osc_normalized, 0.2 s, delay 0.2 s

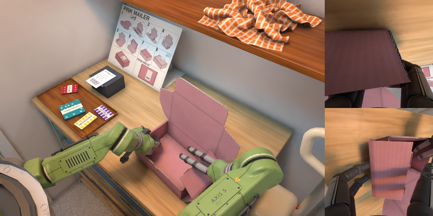R 511 -162 874, 3 49 -87, 6 87 49, 113, tips 18 -26 143, 18 103 129, -18 104 128, -18 -33 147. L 528 81 834, 62 11 -78, 4 99 17, 3, tips 19 21 144, 18 2 146, -18 4 142, -18 23 145. Base. Camera 146 -325 1580, 51 48 -71, 68 -73 0

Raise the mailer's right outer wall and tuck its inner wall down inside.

[0.002, 0.067, 0.011, 0.045, -0.002, 0.000, -0.76, 0.000, 0.000, 0.000, 0.000, 0.000, 0.000, 0.000, 0.000, 0.000, 0.000, 0.000, 0.000, 0.000, 0.000, 0.000, 0.000, 0.000, 0.000, 1.00, 0.000, 0.000, 0.000, 0.000, 0.000, 0.000, 0.006, -0.007, 0.007, 0.000, 0.000, 0.000, 0.000, 0.000, 0.000]
